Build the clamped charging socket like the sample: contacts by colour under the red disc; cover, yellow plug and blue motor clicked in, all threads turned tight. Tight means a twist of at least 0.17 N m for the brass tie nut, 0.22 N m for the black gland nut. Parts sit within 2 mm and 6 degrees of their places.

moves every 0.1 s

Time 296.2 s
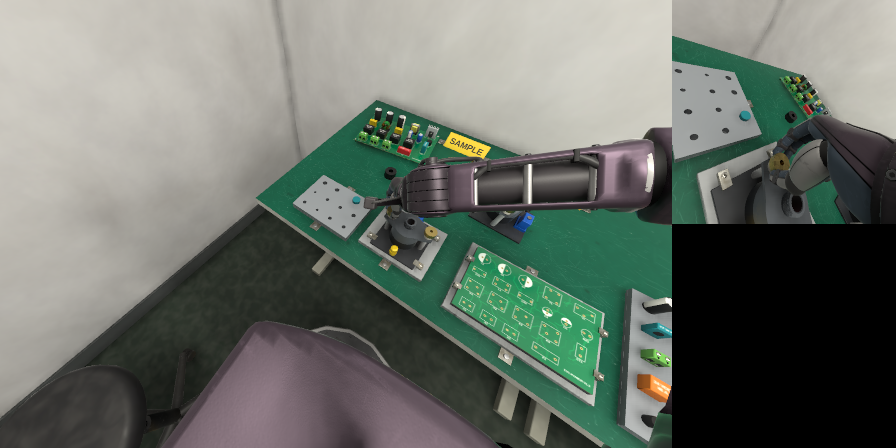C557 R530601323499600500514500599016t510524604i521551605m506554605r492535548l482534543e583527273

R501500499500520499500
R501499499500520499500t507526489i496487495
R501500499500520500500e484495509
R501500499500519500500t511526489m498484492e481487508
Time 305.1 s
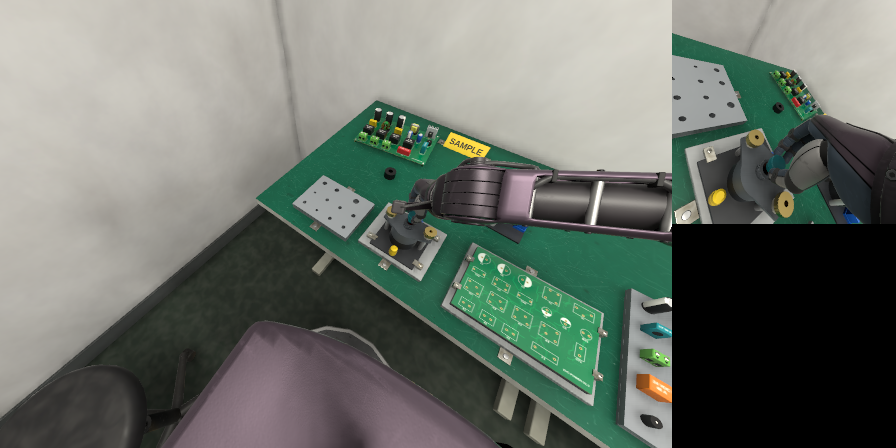C557 R540595317500600500513500599014t513525604i519551606m505551605r492536547l482535543e595532262

R499505500
R499505500
R499505500
R499505499
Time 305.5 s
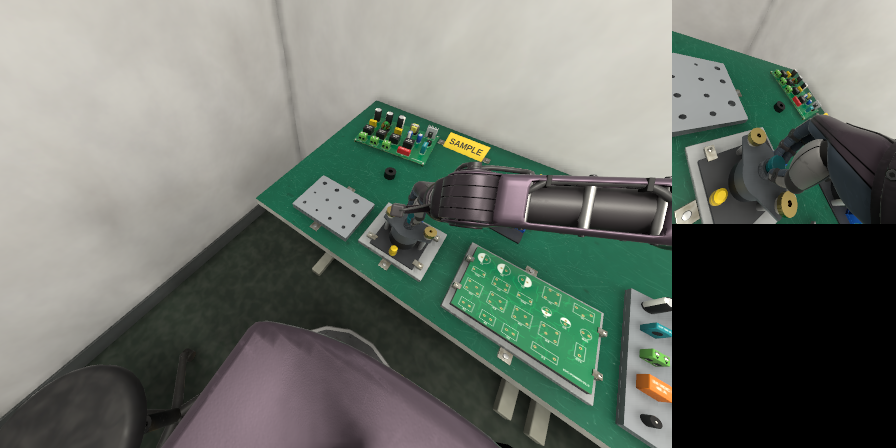C557 R540597317500600500513500599014t513524604i519551605m506551606r492537547l482535543e595534263

R499507500
R499507500
R499508500
R499509500
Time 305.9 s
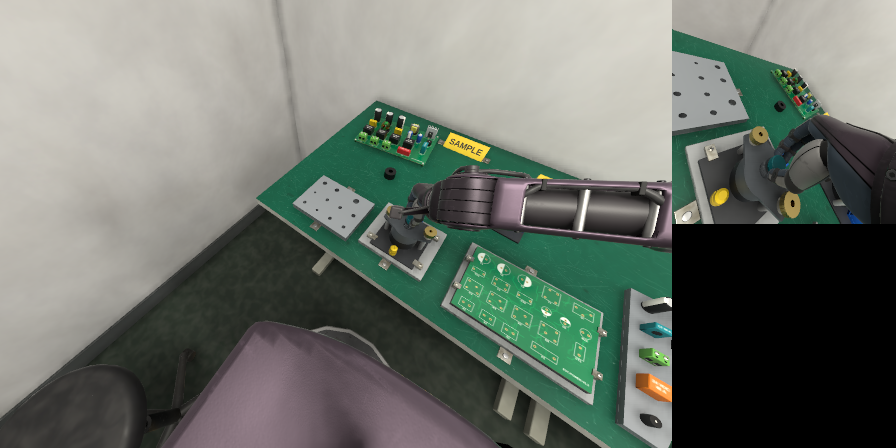C557 R540598317500600501513499599014t513524604i519551605m506551605r492537547l482535543e595535263

R499511500
R499510499
R500509500
hold
R500506499
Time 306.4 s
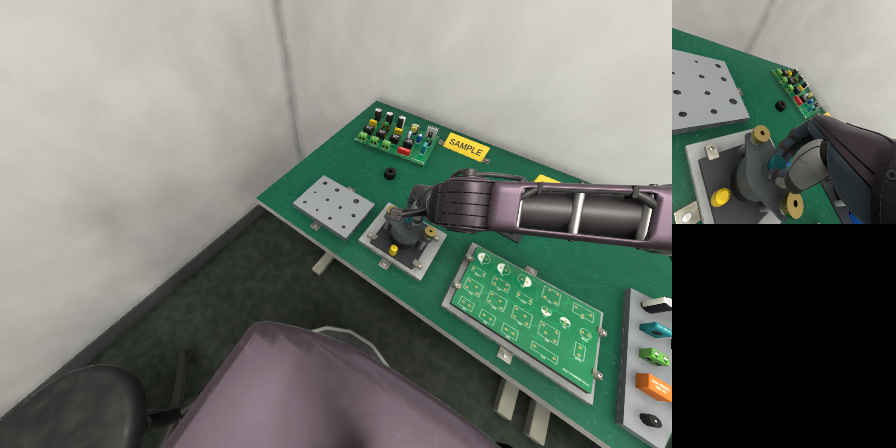C557 R540599317500600501513499599014t513524604i519551605m505550605r492537547l482535543e595536264

R500503499
R500501500
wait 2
R499500500i499486495m499488494
hold
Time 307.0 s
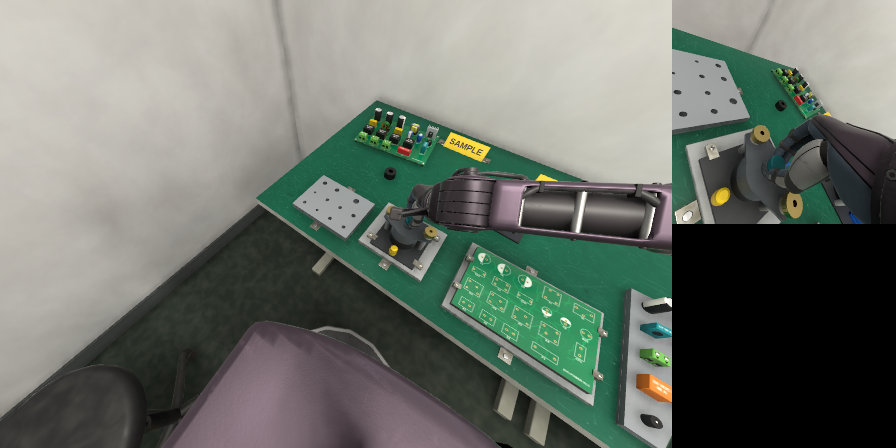C557 R540599317500600500513500599014t513524604i520551605m505550605r492537547l482535543e595536263

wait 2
Rt502522492i498489496m499490495
Rt500509498i499496499m500496499
Rt500499500i500501500m500501500
Rt500497500i500503500m501503500
Rt500495500i500505500m500505500
Rt500490500i500513500m500514500r500500502l500498502
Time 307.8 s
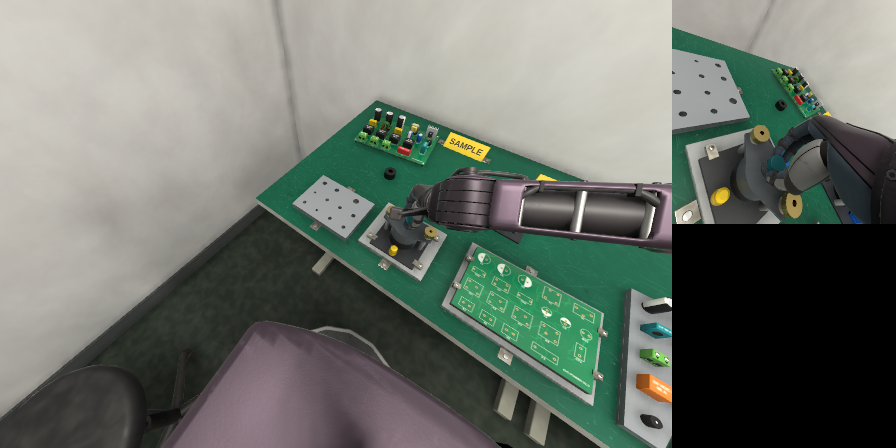C557 R540599317500600500513500599020t513521605i521554606m505553605r492537547l482535543e595536263

Rt500492500i499511500m500512500r500498505l500498505
Rt499496500i499507500m500507500r500499503l500499503
Rt499500500r500498505l500500502
Rl501500501
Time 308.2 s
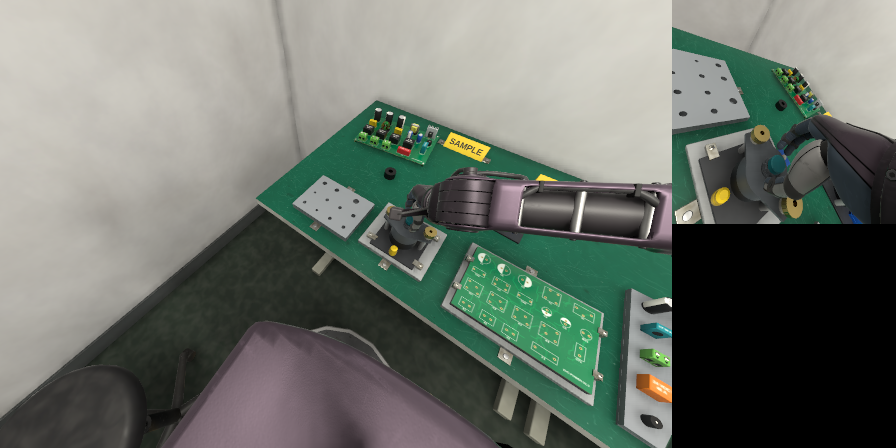C557 R540599317500600500513500599038t513514605i520564606m505564605r492535551l482533546e595536263

R499499500t500501500i500499500
R499493503r500500502l500500501
R499487508l500500501
R499486521l500500501
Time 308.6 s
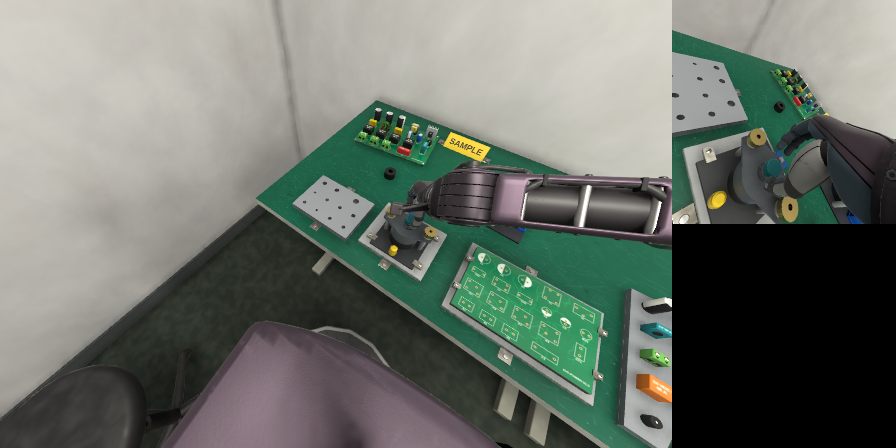C557 R540596318500600500513500599037t513514605i520563606m505564605r492534555l482533548e594534263

R499489535l500500501
R499493546l500500501
R499497551l500500501e479503522
R499500552l500500501e476503523
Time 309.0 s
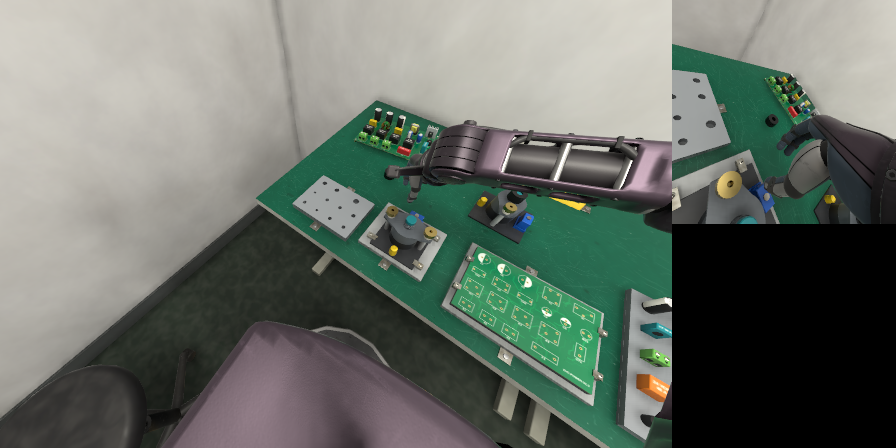C557 R540593335500600500513500599037t513514605i520563606m505564605r492534555l482533549e588534270

R499500553
R499500553
R499500553l501500501
R499504552
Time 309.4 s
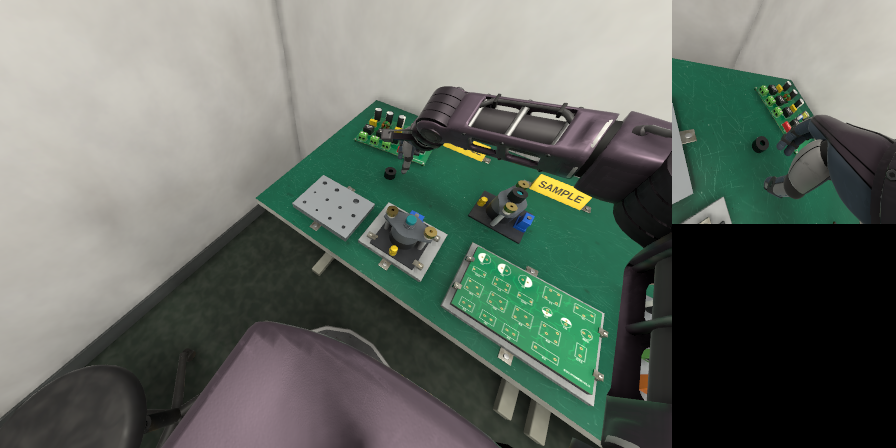C557 R540593357500600499513501599037t513514605i520563606m505564605r492534555l482533550e577537280

R499510549
R499524538e467537519
R499535524e476544510
R500538510e486540505
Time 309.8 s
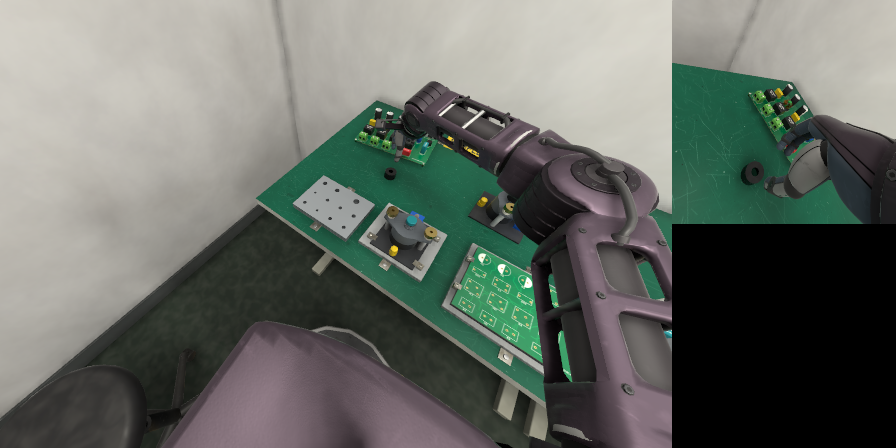C557 R540602372500600499513501599037t513515605i520563606m505564605r492534555l482533550e564551287

R500531502
R499523499
R499516499
R499509500
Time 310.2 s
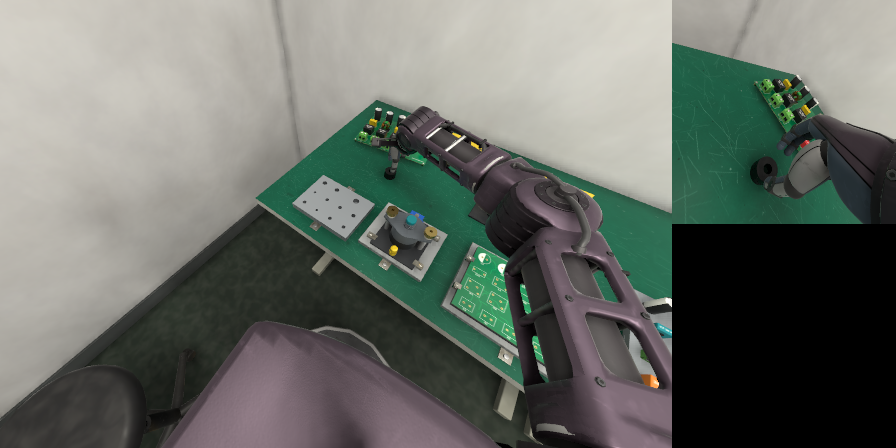C557 R540612373500600500513500599037t513515605i520563606m505564605r492534555l482533550e561558287

hold
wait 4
R500500499
hold
R500499499
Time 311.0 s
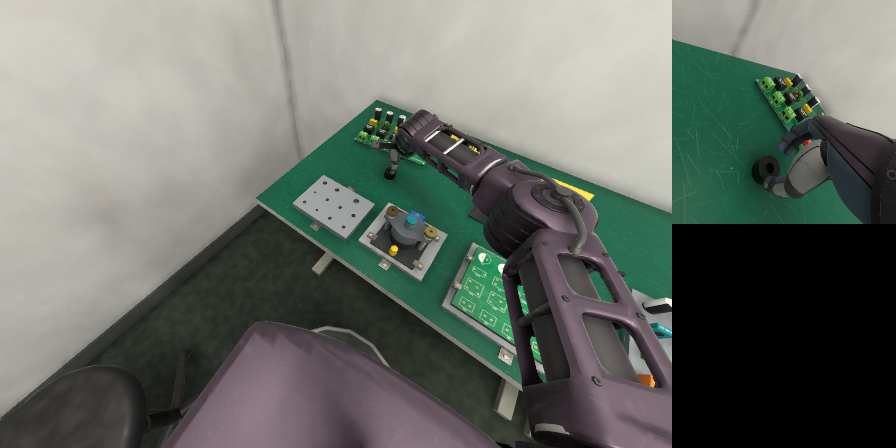C557 R540613373500600500513500599037t513515605i520563606m505564605r492534555l482533550e561559287

R500499499
hold
R499501499t500496500i500505500m500504500
R499506499t500495500i500506500m500506500
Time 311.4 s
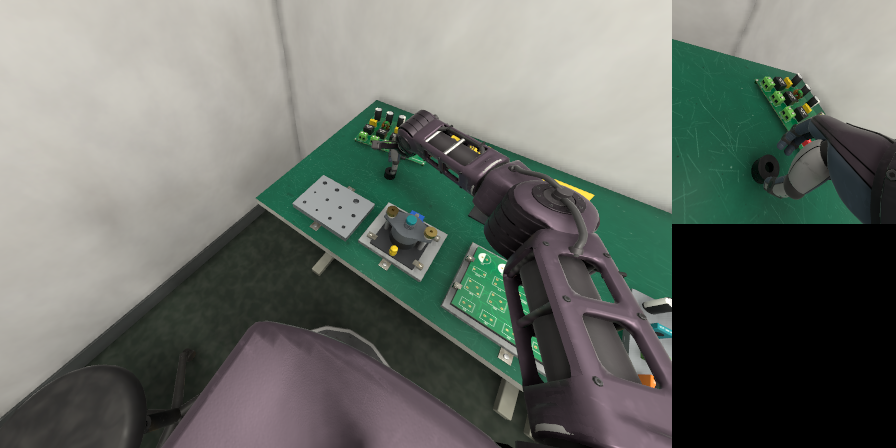C557 R540613373500600500513500599040t512513605i520566606m505566605r492534555l482533550e561559287

R499513499t500495500m500505500
R499515499
R499512499
R499507499
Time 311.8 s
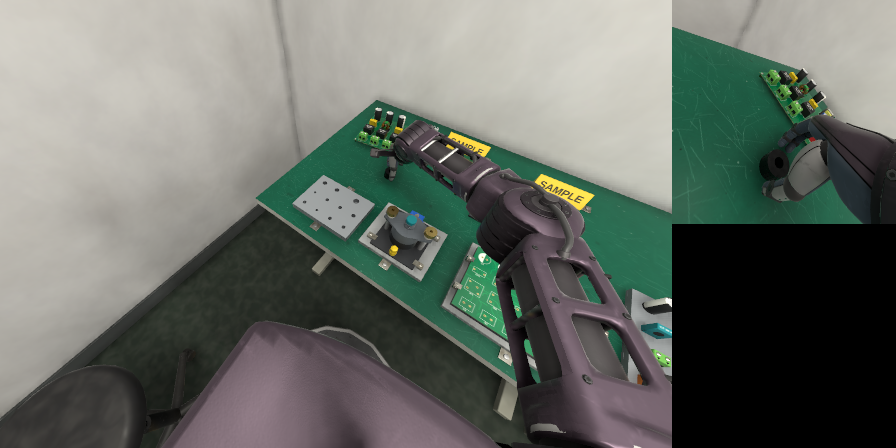C557 R540619373500600500513500599047t512509605i520569606m505570605r492534555l482533550e560562287

hold
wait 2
Rt500506500i500496500m500495500
hold
Ri500495500m500495500
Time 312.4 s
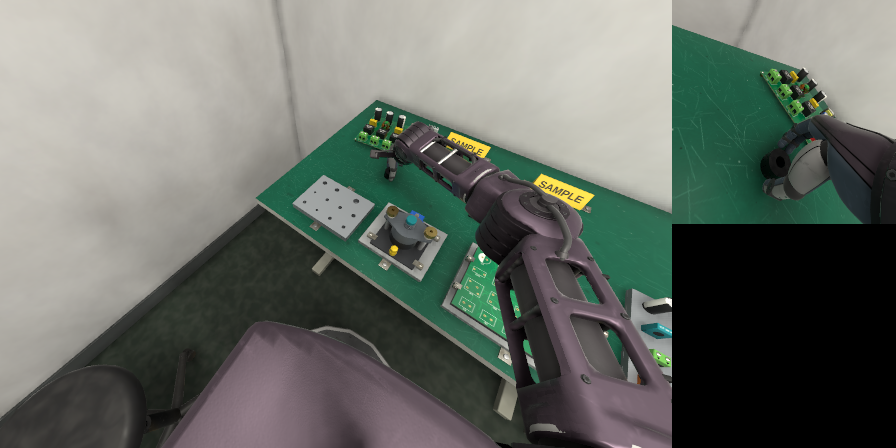C557 R540619373500600500513500599041t512513605i520566606m505566605r492534555l482533550e560563287

Rt500505500i500495500m500495500
Rt500504500i500494500m500495500
Rt500504500i500494500m500495500
Rt500505500i500493500m500495500
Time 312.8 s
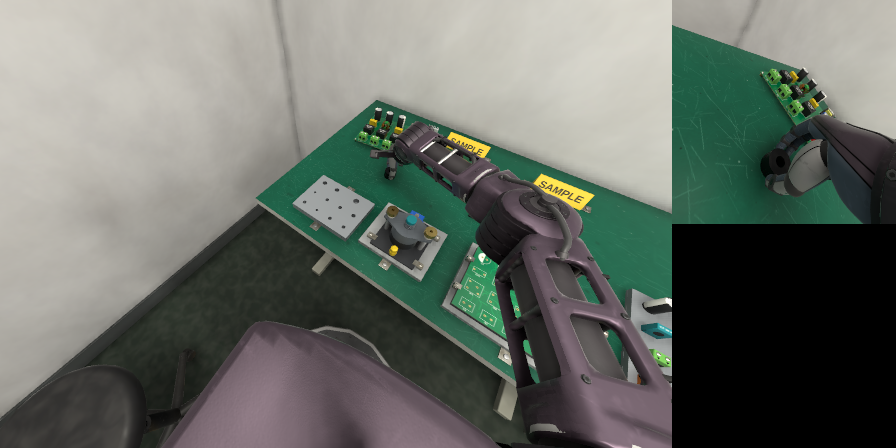C557 R540619373500600500513500599031t513517605i520560606m505560606r492534555l482533550e560563287

Rt500500499i500498500m500494500
Rt500504499i500497499m500499499
Rt501509498i499496498m500498498r500500499l500500499
Rt501514497i499495498m500497498r500500497l500500498
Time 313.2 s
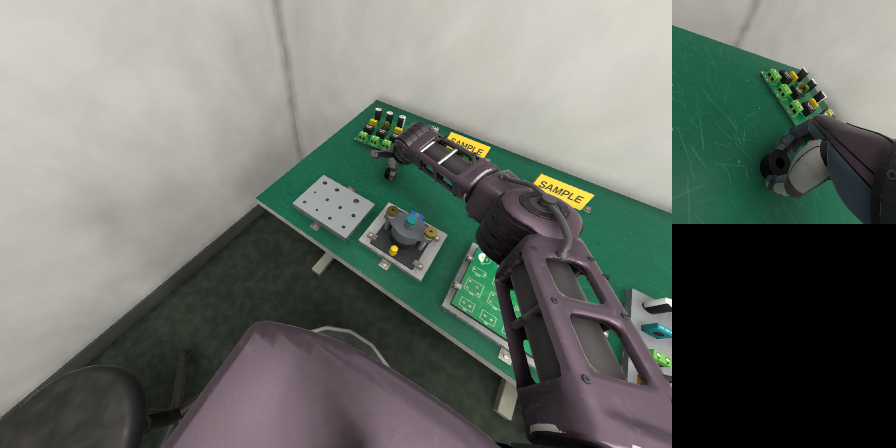C557 R540619373500600500513500599029t512517604i520558605m505559605r492534555l482533550e560563287

Rt501513498
R499495500i499494499m500496499l501500498
R499486500t501511498i499493499m500495499r500500498l501500498
R499473499r500500498
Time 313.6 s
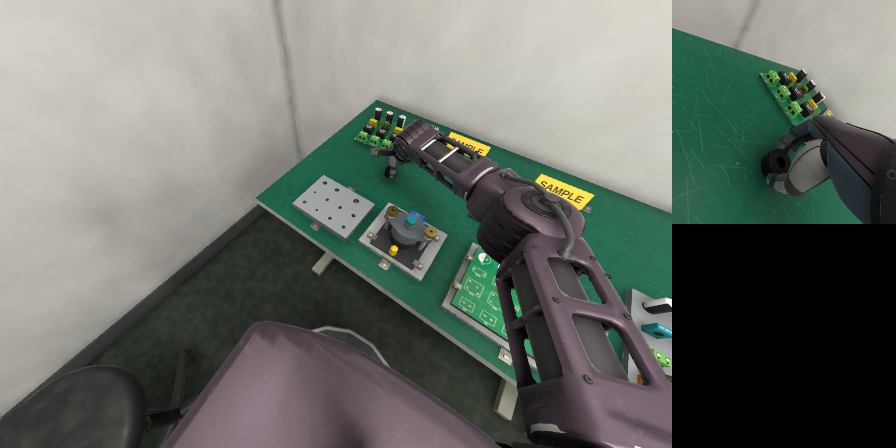C557 R540617373500600500513500599028t512519604i520559605m505559605r492534552l483533547e561561287

R499460499r500500498l500500498
R499451496500498500500t501512497r500500498l500500498
R499449490500494500500r500500498
R500455478500489500500m500494498r500500498l500500498
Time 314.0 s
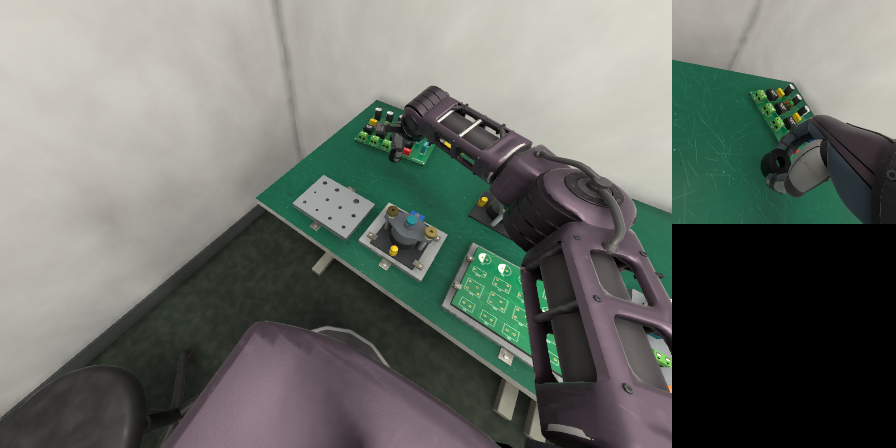C557 R540599371500600500510500599027t512519604i520559606m505559605r492534550l482533545e566552286

R500470462499485500500
R500486449499482500500
R499496444499481501500r500501499l500501499
R499500443499481501500e542500467
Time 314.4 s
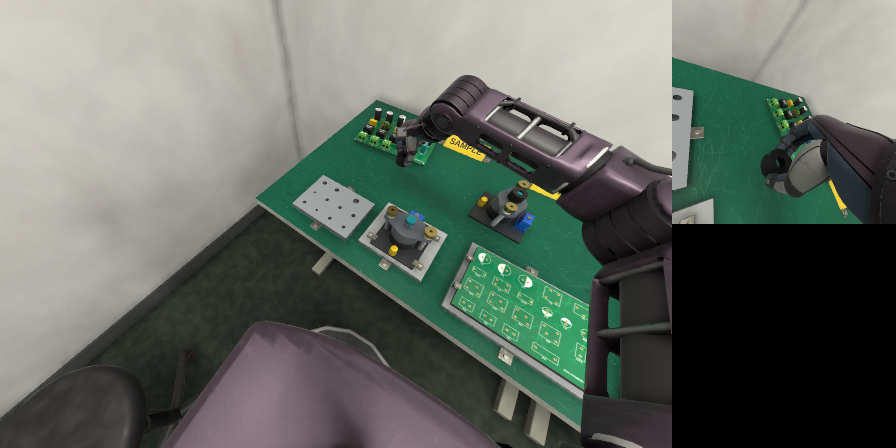C557 R540591353500600500487500599027t512519604i520559606m505559605r492534548l482533544e584549276

R499501443499481500500e536500467
R498500444499481500500e532500467
R498501444499481500500r499501499l500501500e529502466
R498501449499483501500e524501469
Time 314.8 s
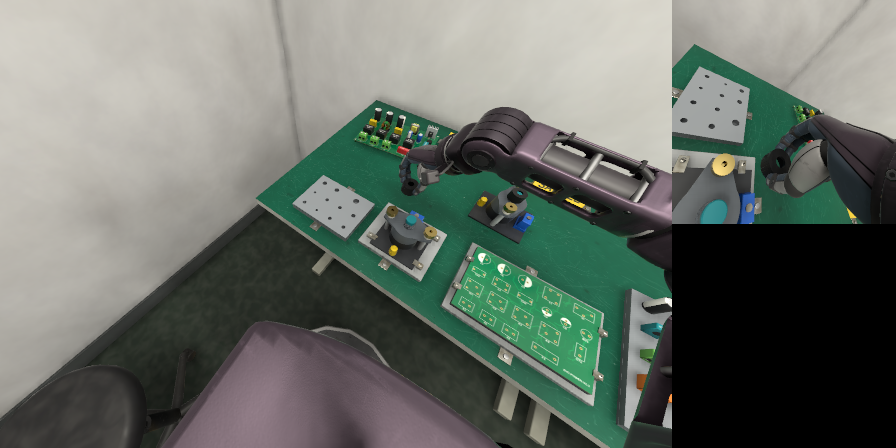C557 R540591331501600501461500592027t512519604i520559606m505559605r492535548l482534543e597549262

R498503458499486501500
R498505469499490500500
R499507480499493500500
R499507489499496500500
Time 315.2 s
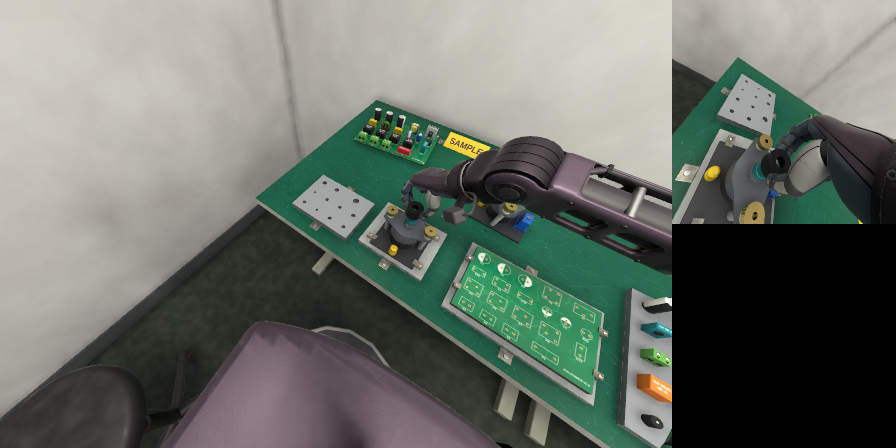C557 R540592317500600501448500585027t512519604i520559606m505559605r491535547l482535543e603550254

R499504495
hold
hold
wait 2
R498500500
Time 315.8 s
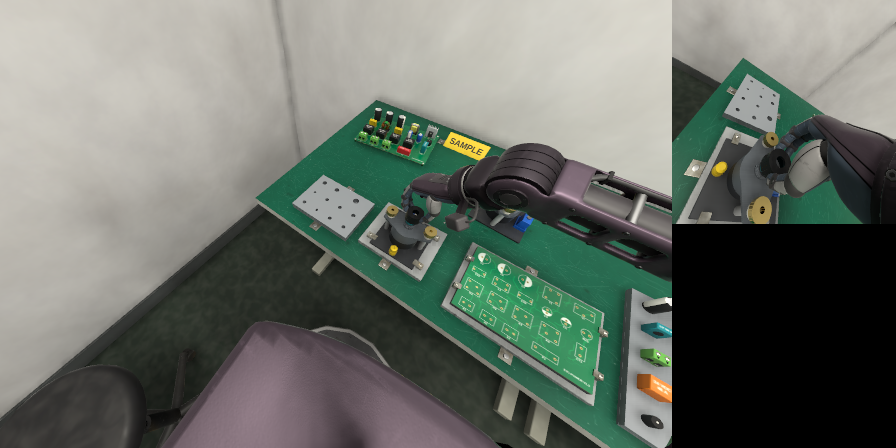C557 R540593316500600500447500585027t512519604i520559606m505559605r491535547l482535543e603550253

R498500501
hold
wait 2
R499500499
R499501499
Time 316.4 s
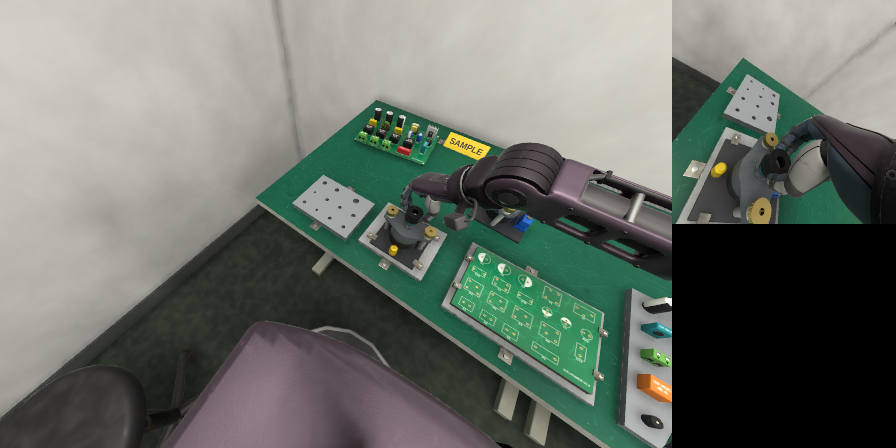C557 R540593316500600500447500585027t512519604i520559606m505559605r491535547l482535543e603551253

R499502499
R499503500
R499504500
R499505500
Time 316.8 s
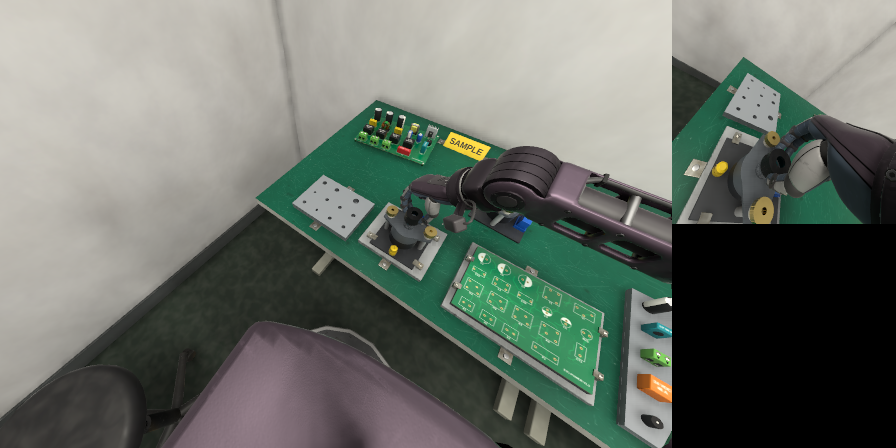C557 R540594316500600500447500585027t512519604i520559606m505559605r491535547l482535543e603551253

R498505500
R499505500
R499504500
R499504499
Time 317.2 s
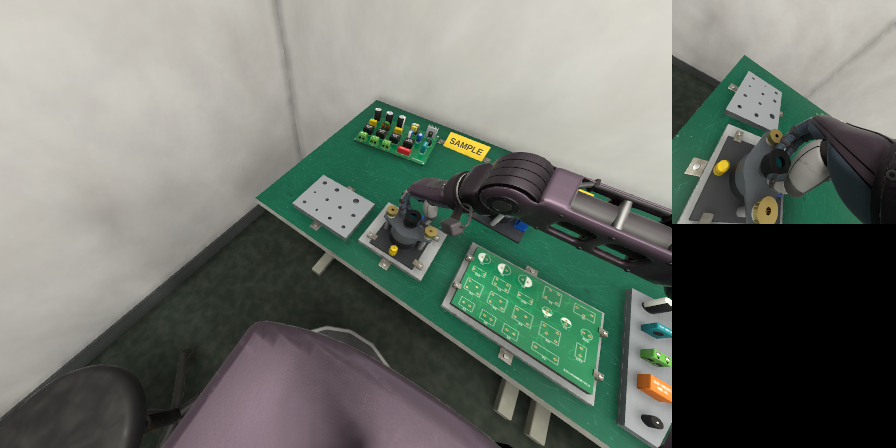C557 R540597316500600500447500585027t512519604i520559606m505559605r491535547l482535543e603553253

R498503499
R499502500
hold
hold
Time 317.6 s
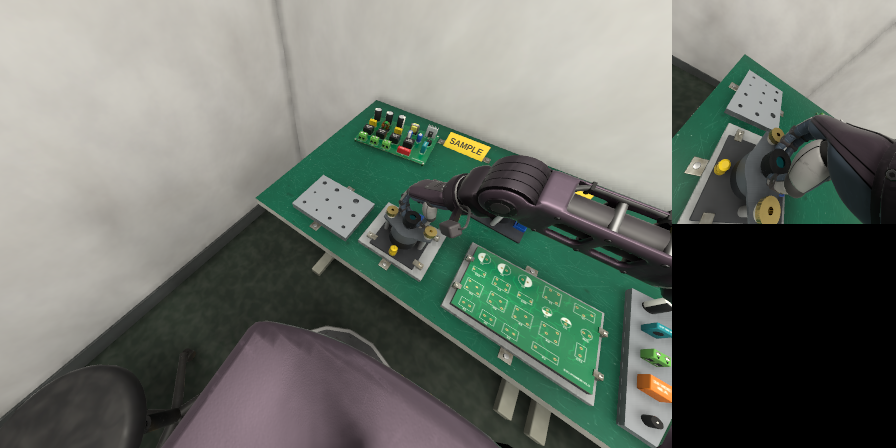C557 R540598316500600500447500585027t512519604i520559606m505559605r491535547l482535543e603553253

R499500499500502500500
R499501499500517500500
R498501499499535500500
R498500500500546499500t503512498i499492498r500501500
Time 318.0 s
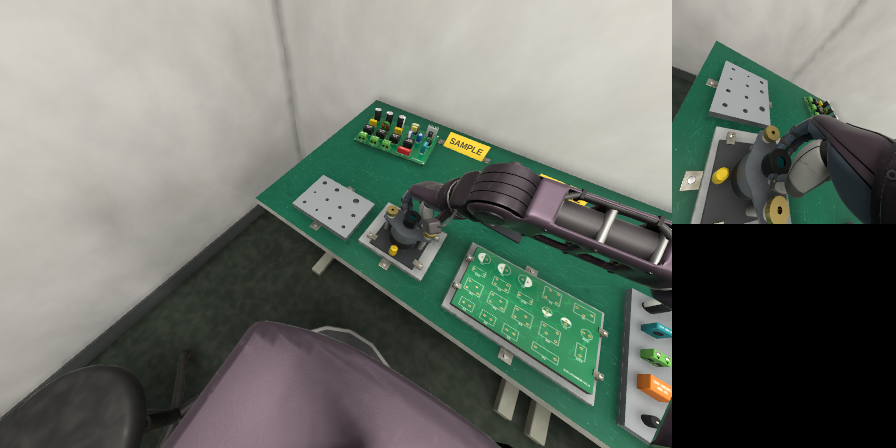C557 R540598316500600499476501597027t511519604i520559606m505559605r491535547l482535543e602554254

R498500500500547499500
R499500500501533500500
hold
hold
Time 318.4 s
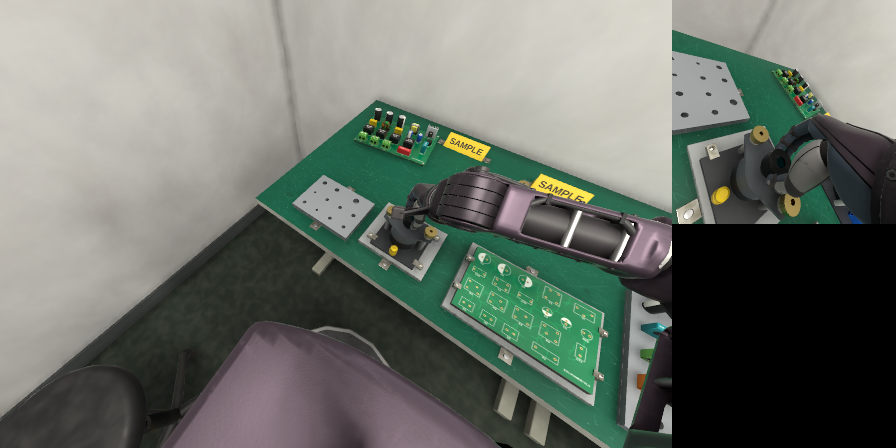C557 R540598316500600500513500599027t512519604i520558605m505559605r491536547l482535543e598554261

hold
Rt502507499i499496499m500497499e500491501
Rt500501500i500499500m500499500
Rt500498500i500502500m500502500
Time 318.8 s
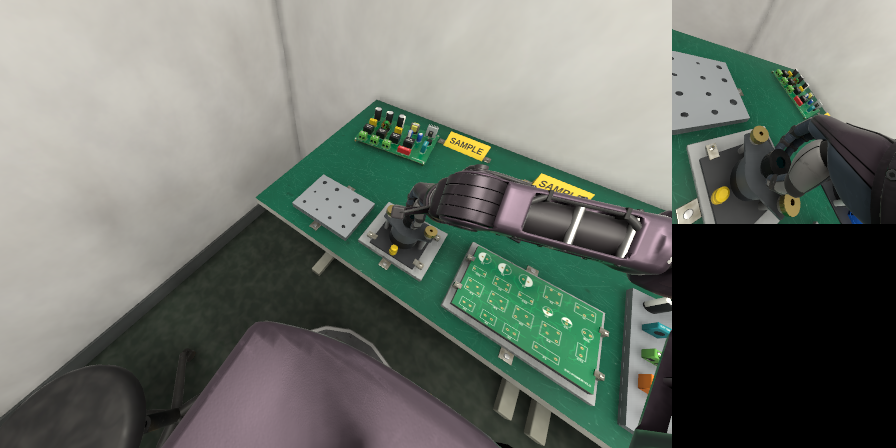C557 R540597316500600500513500599029t511518605i520559606m505559605r491536547l482535543e598551261

Rt500496500i500504500m500504500
Rt500493500i500508500m500507500r500500501l500500501
Rt501495500m500507500r500498503
Rm500504500r500497504l500498504
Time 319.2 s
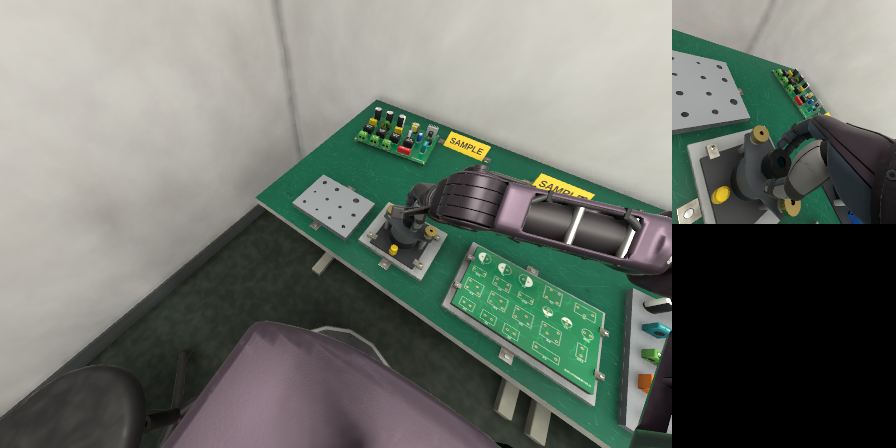C557 R540597316500600500513500599042t512512605i520566606m505566605r491535549l481535544e598551261

Rt501500500i500501500r500499505l500499503
hold
Rr500500503l500500501
Rr500500502l501500501
hold
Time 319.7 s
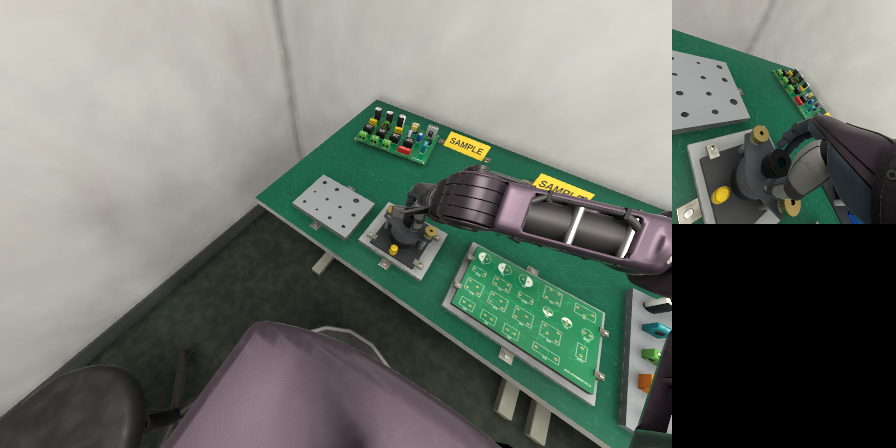C557 R540597316500600500513500599042t512512605i520567606m505567605r491534555l482534548e598551261

Rr500500501l500500501
R499500501l500500501
R499499503l500500501
R499499505e499494504
R499499506l500500501e499492502
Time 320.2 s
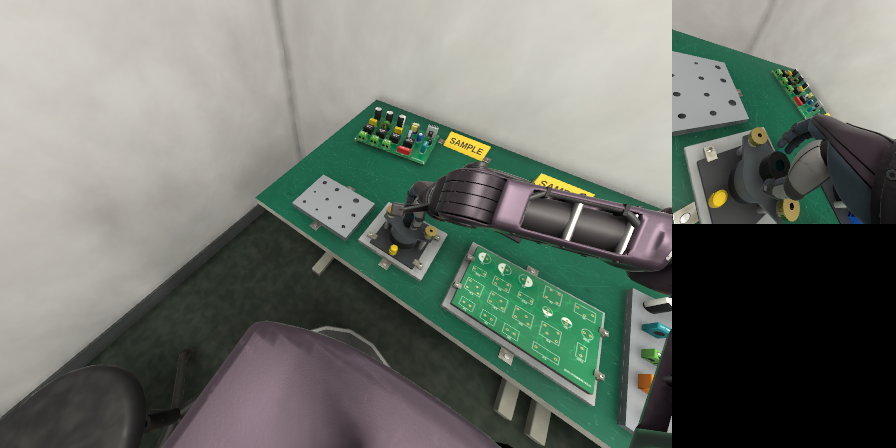C557 R540597318500600500513500599043t512512605i520567606m505567605r492534555l482534549e597551262

R500499506e498492503
R500498506e498494502
R499499506e498495503
R496499506t500505500
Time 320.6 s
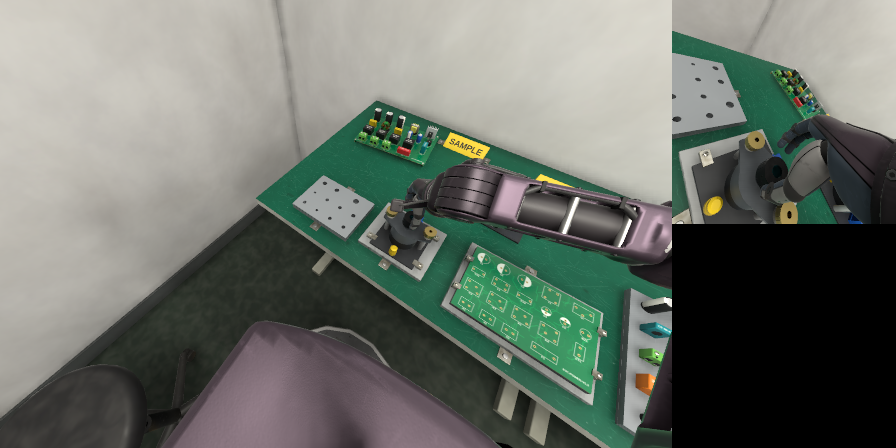C557 R540598320500600500513500599049t512505605i520567606m505567605r492534555l482534549e597549263

R494499505t500508500l501499500
R494499505t501511500
R494499505500501500500t503513499l501499501
R495499506t503514499e494492506
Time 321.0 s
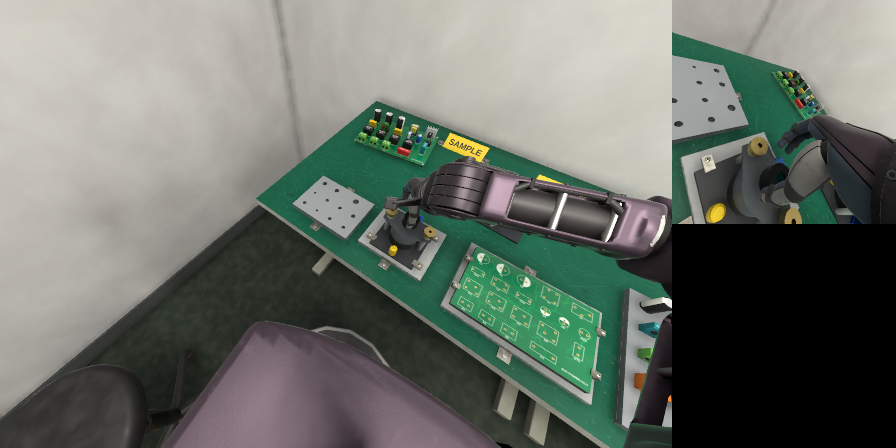C557 R538598321500600500513500599050t512505605i520567606m505567605r492534555l482532550e595549265

R496499508t503516499e494490506
R498499509t501516499e496493504
R499499508t498516498e497495503
R501500507t496514498e498496502
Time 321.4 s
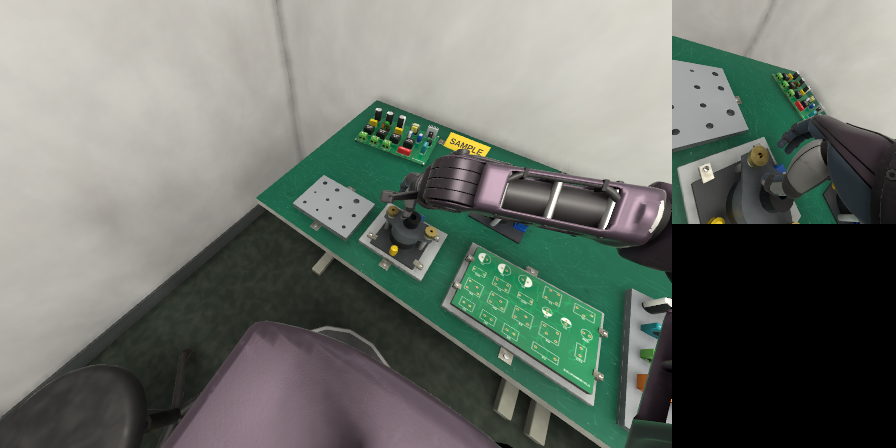C557 R537598323500600500513500599038t518517604i520567606m505567605r492534555l482532550e593545267

R503500506t495508499e500496500
R504500506t493505499e501497499
R505499505t492501500e500495499
R505499505t492498500e500494499
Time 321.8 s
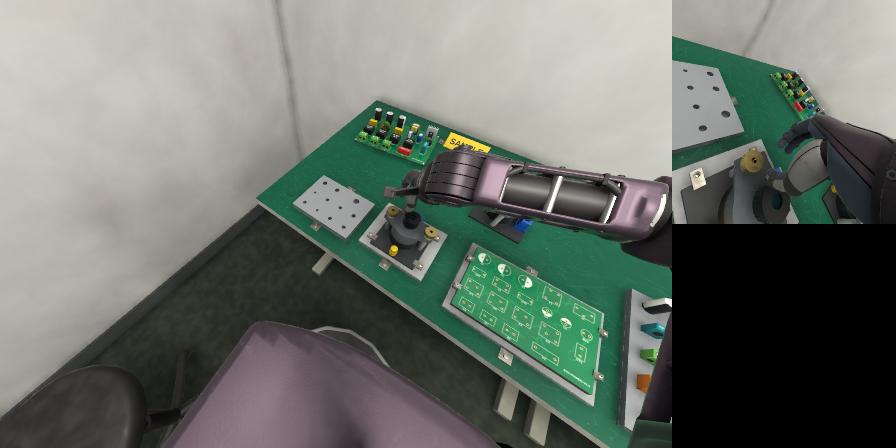C557 R538597326500600500513500599032t515522603i520567606m505567605r492534555l482532550e593543267

R505499503t493495501
R506499501t494494501
R507500499t495492501e503496496
R506501499t496490501e503494496
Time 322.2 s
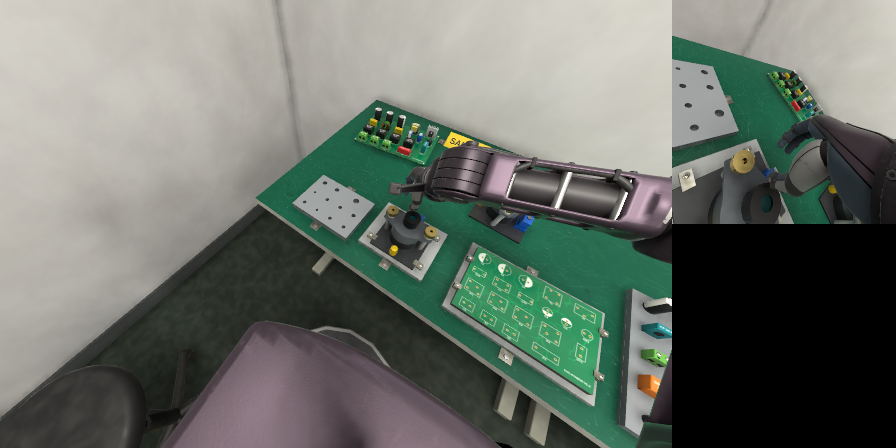C557 R541597327500600500513500599033t512521604i520567606m505567605r492534555l482532550e594542266

R505501498t496488500e502497497
R505501496t497487500
R504501494t497486500
R504501493t498485500
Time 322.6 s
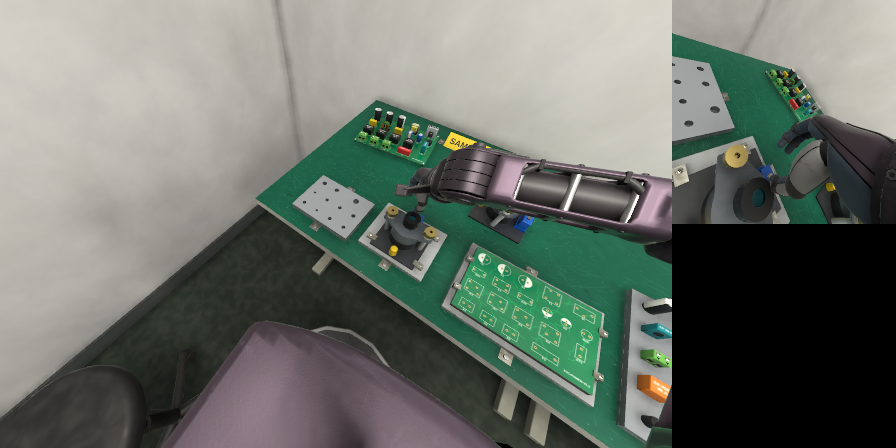C557 R543597326500600500514500599036t509519603i520567606m505567605r492534555l482532550e595541264

R502501492t500484501
R500500492t502484501
R498500492t505486501
R498500492t507489500
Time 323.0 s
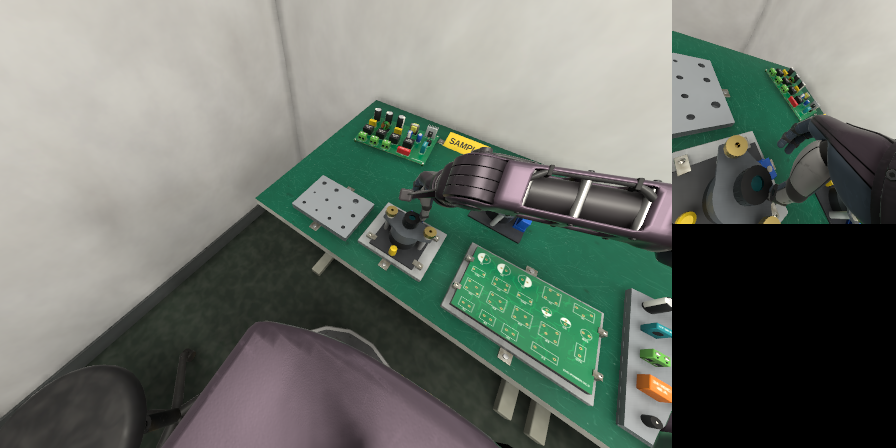C557 R544597324500600500513500599047t506507604i520567606m505567605r492534555l482532550e596541262

R497500492t509493500
R495500493t509497500
R494500494t509500500e500497500
R493500495t508503500e499495501
